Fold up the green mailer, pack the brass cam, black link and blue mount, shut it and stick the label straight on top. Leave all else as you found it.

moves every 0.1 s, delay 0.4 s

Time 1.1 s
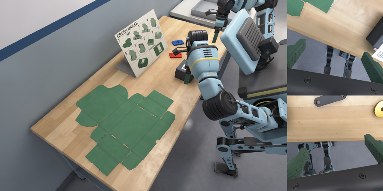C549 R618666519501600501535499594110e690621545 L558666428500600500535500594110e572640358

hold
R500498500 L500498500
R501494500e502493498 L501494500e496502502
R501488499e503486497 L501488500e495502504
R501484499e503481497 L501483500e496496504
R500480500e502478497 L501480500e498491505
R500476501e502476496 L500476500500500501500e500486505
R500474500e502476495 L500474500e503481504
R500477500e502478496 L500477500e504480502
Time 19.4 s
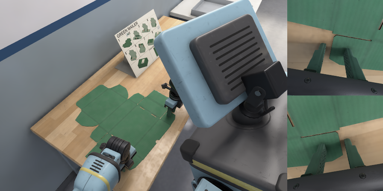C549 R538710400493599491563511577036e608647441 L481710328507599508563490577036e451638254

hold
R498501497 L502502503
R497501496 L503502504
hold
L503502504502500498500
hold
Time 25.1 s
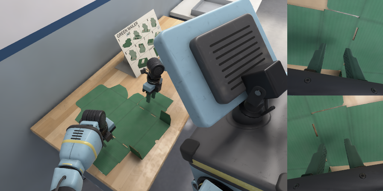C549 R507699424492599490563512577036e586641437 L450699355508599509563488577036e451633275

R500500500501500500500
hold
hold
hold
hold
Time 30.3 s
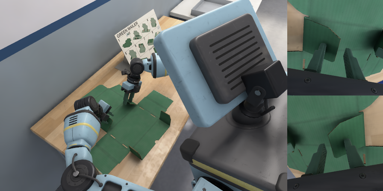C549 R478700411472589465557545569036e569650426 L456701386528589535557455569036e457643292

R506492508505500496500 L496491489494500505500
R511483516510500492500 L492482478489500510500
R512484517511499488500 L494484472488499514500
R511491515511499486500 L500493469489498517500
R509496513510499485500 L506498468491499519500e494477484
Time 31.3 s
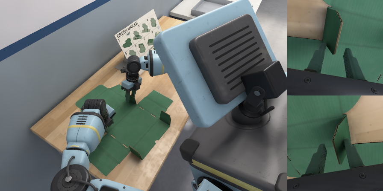C549 R483698420496598482563516576036e562641423 L458699369497598519564487576036e453631283

R501499501 L540502470509499515500
L537503472508499513500
L532504475507500511500
L527504478507500509500e503515512
L517502487505500505500
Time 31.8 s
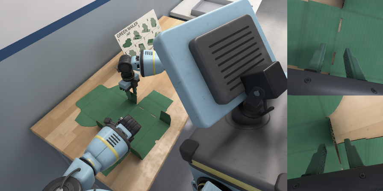C549 R485697424511599492563500577036e555638417 L475700351467590528564499577036e451631276

hold
hold
hold
R500500500500500500464 L500500500499500500464
hold
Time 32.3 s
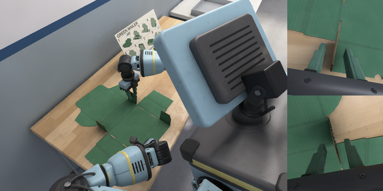C549 R486697423511599492563499577036e555638417 L489701341453579539563500577036e452637280

hold
hold
hold
R500500502
L500500499499500499500
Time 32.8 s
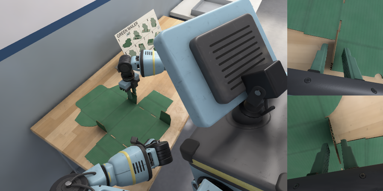C549 R486697423511599492563500577004e555638417 L489702341453580538563500577008e453637280

R501498501503500504500 L498499500495500494500
R503497500507500508500 L496498501490500489500
R504496500508500510500 L495497502488500486500
R504496499508499510500 L495497502487500485500
R504496499508499509500e519493517 L494498503487500485500
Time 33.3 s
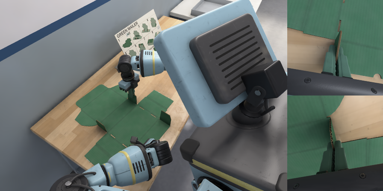C549 R485697423510599491564500577002e557638418 L489701341455581538563500577002e452636279

R504496499508500509500 L494498504487499484500e500490500
R504496499508499510500 L494499504487499484500e500492502
R504496498508499510500 L494499505488499485500
R505498497508499510500 L494500504488499485500
R504498496508499510500 L494501504488499486500
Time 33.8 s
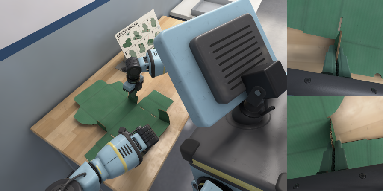C549 R488696421492599506564500577002e568636428 L486699343482597516564500577002e451629275

R504498496508499510500 L493502505487499486500
R504498496507499509500 L493503505487500486500
R505499496507499509500 L493504505488500486500
R504500496508499509500 L493505504489499486500
R504500496508499509500 L494506504489499487500
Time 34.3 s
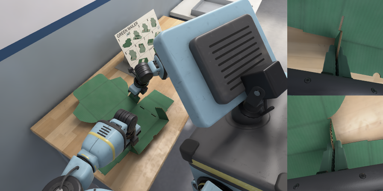C549 R491694419474594522564500577002e576635433 L483699346510599493564499577002e452630279

R504500496507499510500 L494507504488500487500
R505500496507499510500 L494508504488500487500e509512525
R504500496507499509500 L495508503489500487500e510512524
R502500497504499505500 L497507502493500493500
R501500499501499502500 L499506500498500498500
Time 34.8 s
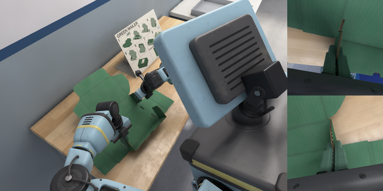C549 R493694417458584535564500577002e581637436 L480699348538588471563499577002e455636290

R500499499
hold
L500505499500500501534
hold
hold
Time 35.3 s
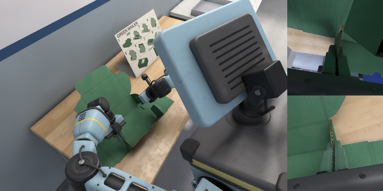C549 R495694416452578539564501577002e583639436 L478700349549578462563498578002e458639297

hold
hold
L500500500500500501500
L500499500
L499489500
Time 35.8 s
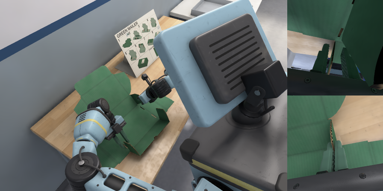C549 R494694416451578539563501577002e583639436 L478701349549578462563499578036e458639296

L498477501
L492477507502500503500
L483484513505500506500
L474493520508500510500
L467500526509500512500e505489512
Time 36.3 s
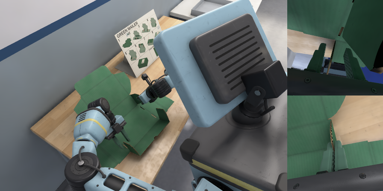C549 R494694416451578539563501577002e583639436 L478698349548579462563499578036e457637296

L466504527509500512500
L469506524507500510500
L475510520504500506500
L481513516502500503500
L489510509
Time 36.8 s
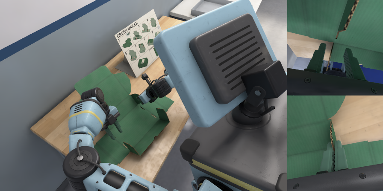C549 R495694416451578539563501577002e583639436 L464693361533591474563500578036e459631301

hold
hold
hold
L500500500500500500464
hold
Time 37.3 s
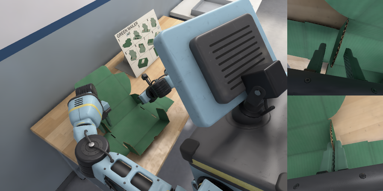C549 R495694416452578539563501577002e583639436 L455697368528593477563500578036e463634308

hold
hold
hold
hold
hold
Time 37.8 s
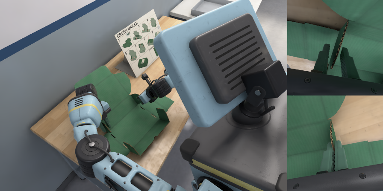C549 R494694416451578539563501578002e583639436 L455697368528593477563500578004e463634308

hold
R501500501502501500538
hold
R500500501
hold
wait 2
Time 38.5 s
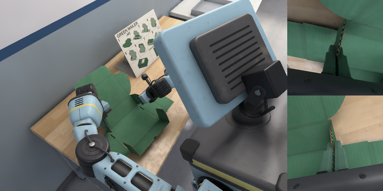C549 R495694416451578540563500577019e583639436 L455697368528593477563500578002e463634308

R505499495 L501501500503500503500
R516497486499499499500e505497503 L503502498507501508500
R525495479e506496503 L505502496510500512500e483488470
R527496477e505498502 L506503495511500514500
R527499477e503501501 L506503495511500513500
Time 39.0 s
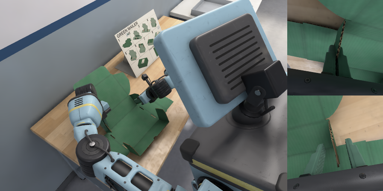C549 R495694416451578540564500577040e583639436 L455697368528593477563500578002e463634307

R528503478e502504500 L506505495510500513500
R527505479 L505505496510500513500
R524506481 L505505496510501513500
R518511485 L505506496510501513500
R509517492 L505506496510500514500
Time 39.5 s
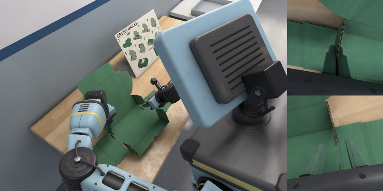C549 R508693404452578539563500578040e586638438 L458699365506600495563500578002e455628292

R503516498 L504506497510500514500
R500509500 L504507497510500513500
L503506497508500510500
L502503498504501505500
hold
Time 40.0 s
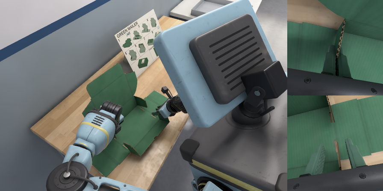C549 R518699396452579539563500578040e587644437 L461701363481597515563500578002e453627283

L500500501500500501500
hold
hold
R502505495500501500500e495501498 L500501500502500502500e500497500
R503511491500502500500 L500501499503500503500
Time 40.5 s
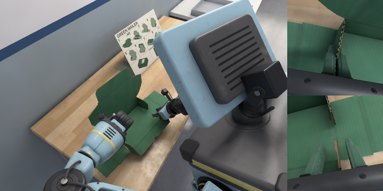C549 R518700396452578539563500578040e587645437 L462703362470592524564500577002e452629281

R499511495 L500501499503500504500
R494508502 L501502499503500504500
R491503508 L501502500503500504500
R488499510 L501502500503500503500
R485497512 L500501499502500502500
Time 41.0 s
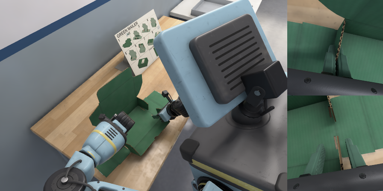C549 R518703394453579540564500577040e584647435 L462703362467591527563500577002e452628281

R483498514e499492501
R483500515
R483502513
R484505512
R485507512500500500500
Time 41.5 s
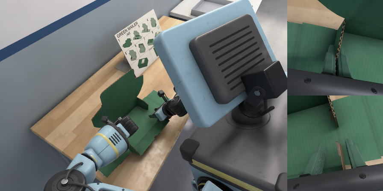C549 R512704399453579540564500577040e584645436 L462704362463588530563500577002e452629280

R487508511
R489508509
R493505505 L500500501
hold
hold
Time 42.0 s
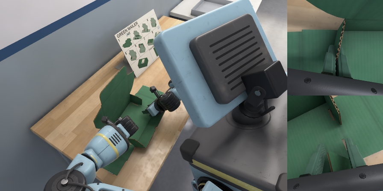C549 R503706407453579540564500577040e583645435 L463704362463588530563500577002e452629280

hold
R500500500500500500460
hold
hold
hold
hold
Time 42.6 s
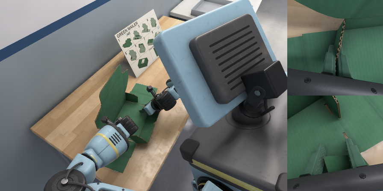C549 R501707408453579540564500577040e583646435 L463704362463588530563500577002e452629280

hold
hold
hold
R502506499498500500520
hold
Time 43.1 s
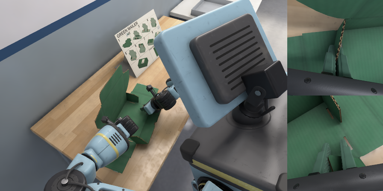C549 R501706409453578541564498577020e582645435 L463704362463588530563500577002e452629280

hold
hold
R503499501500498501500
R508495502501494502500
R512491503501490503500e522490511
R514490504502489504500e526489512
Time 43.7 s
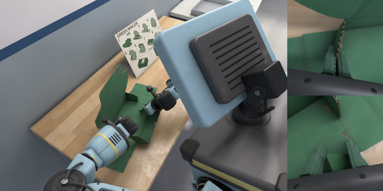C549 R501707408453579540564499577040e583646435 L463704362463588530563500577002e452629280

R513490505502489504500
R513491504502489503500
R513490504502490503500
R513490504502490504500
R511493503502492503500
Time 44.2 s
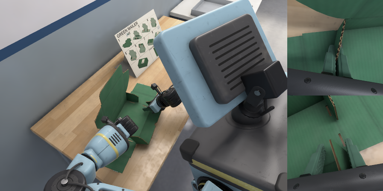C549 R507703410442575533550500587040e595642440 L463704362463588530563500577002e452630280

R505497501501496501500
hold
hold
hold
R500500501500500500460
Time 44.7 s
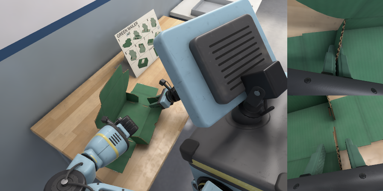C549 R513699411434571526536500593040e607639442 L463704362463588530563500577002e452629280

hold
hold
hold
hold
hold
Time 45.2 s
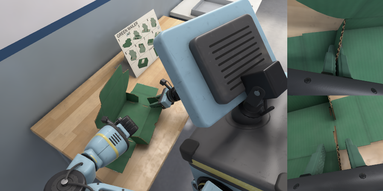C549 R513699411434571525536500593019e607639442 L463704362463588530563500577002e452629280

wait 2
R500501499499501498500
R501501497498502494500
R501500495496503490500
R500501494495504488500e481487498
R501502493494505487500e478486496
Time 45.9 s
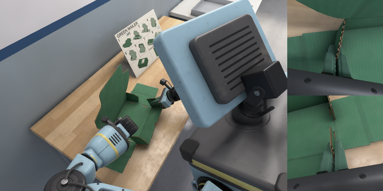C549 R513699411434571525536500593002e606639442 L463704362463588530563500577002e452629280

R501502492494505485500
R502503492493505484500
R502504492492506483500
R502505491491506482500
R502505490490506482500
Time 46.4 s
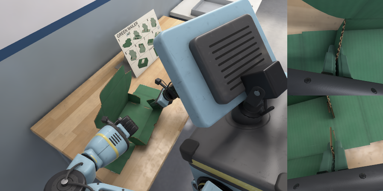C549 R514699408455587522543500590002e596632441 L463704362463588530563500577002e452629280

R503506490490506482500
R503506490490506482500
R503507491489506483500
R503507492490506484500
R503507492490505486500e485505492
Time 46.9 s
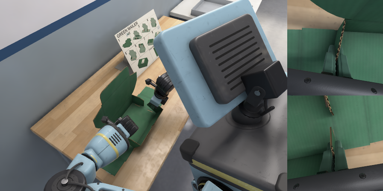C549 R514701403487599508553500585002e585631437 L463704362463588530563500577002e452630280

R503506492491504487500
R503506493492504489500
R503506495493504490500
R503504497495502493500
hold
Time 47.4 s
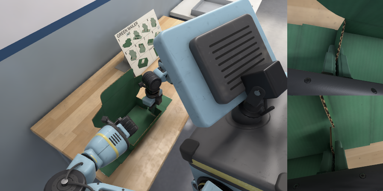C549 R515703398515598488561500579002e576634433 L463704362463588530564500577002e452629280

R501502500500500499500
hold
hold
hold
L499500500501500501507
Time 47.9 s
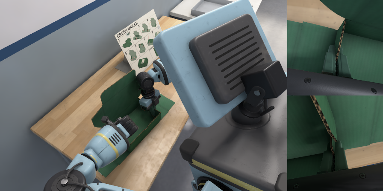C549 R516704397524595480564500577002e573636431 L463704362463588530564500577002e452629280

hold
L498501501503499504500
L498502502505499507500
L497503502506499508500
L496503502507500508500
L495503502507500508500
L495504502506499508500
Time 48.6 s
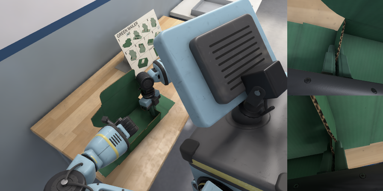C549 R516704397523595480564500576002e573637431 L462704362459585534564500577003e452631280

L495505503506499508500
L495505502506499507500e501507503
L497505501503499504500e501505503
L498506500501499501507e500504500
hold
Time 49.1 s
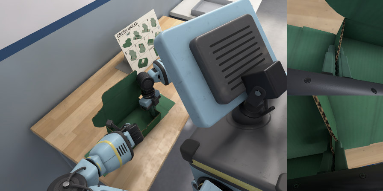C549 R516704396523595480565500576002e573637431 L461704364447573544564500577003e452635280

hold
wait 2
R501501501501499500540 L498506500500499500490
R501501501501499500540
R501501501501499500540
R499501501500500500540
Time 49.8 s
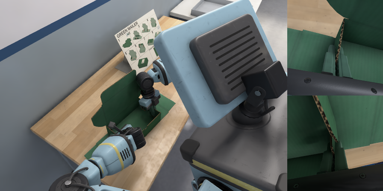C549 R516704396524595480565500576002e573637431 L461704364445570546564500577003e452635280

R499500501
hold
hold
hold
R497494503503500504500
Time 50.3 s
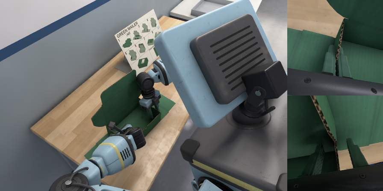C549 R516705396524595480564500577056e573637431 L461704364445570546564500577002e452635280

R493483506507501510500
R491475509509502513500
R491473510509502514500
R494475513509501514500
R498479516507501514500e522483510
R505486523505501512500
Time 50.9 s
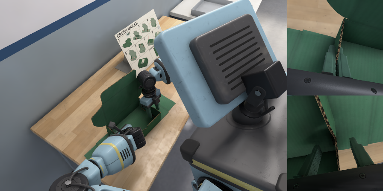C549 R514698399512599489565501576056e576632434 L461704364445570546564500577002e452635280

R514493531503500511500
R520498537501499510500
R524502541499499509500
R526504542498499509500e555506508
R527504542498498509500e555505504
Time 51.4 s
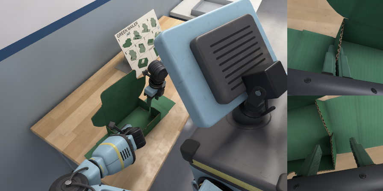C549 R515688407489599501566506575056e592625440 L461704364445570546564500577002e452635280

R526505541499498508500e551507500 L498506499502500499500
R524509538499499507500e544508497 L497505498504500496500
R519517530499500506500e533507496 L497505498507499494500
R514529519500500503500 L497505498508499493500
R506530508 L497505498508500493500
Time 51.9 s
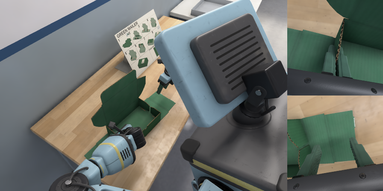C549 R529689429471596498561520576056e622629443 L461704364445570546564500577002e452635280

R495521497500500500500 L497505498509500493500
R491513490 L498505499506499495500
R492508489 L499505500501499499500
R494503492 L500505501497500502500
R495499495 L500505501495500504500
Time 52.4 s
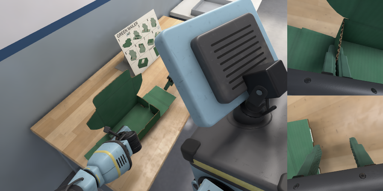C549 R537701440464593497559525577056e630634442 L460704363453569555563482576002e451638270

R493495493 L501505502494500505500
R492490490 L501506502494500506500
R489486487 L501506502494500506500
R486483483 L501506501494500506500e502498519
R483480480e481491502 L501506501495500505500
